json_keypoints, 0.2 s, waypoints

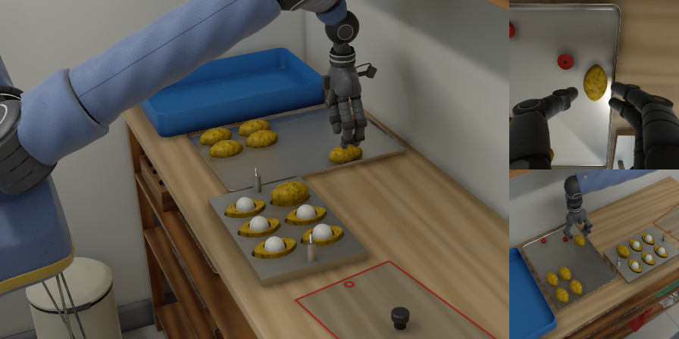R 861 -101 70, 0 0 -100, -19 -98 0, 55, tips 0 -40 177, 15 38 178, -15 38 178. Base. Camera -160 -1623 958, 40 79 -47, 87 -48 -6
{"arm": {"points": [860.3, -101.7, 189.9, 867.7, -64.6, 70.0, 853.6, -138.3, 69.8], "thumb": [0.0, -39.5, 176.6], "index": [15.2, 37.9, 177.9], "middle": [-15.2, 38.0, 178.2]}, "base": [0.0, 0.0, 0.000]}

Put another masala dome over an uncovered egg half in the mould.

{"arm": {"points": [861.5, -102.4, 184.8, 869.1, -64.8, 65.0, 854.9, -138.9, 64.6], "thumb": [0.0, -39.7, 176.6], "index": [15.2, 38.3, 177.9], "middle": [-15.2, 38.3, 178.2]}, "base": [0.1, 0.7, 0.001]}
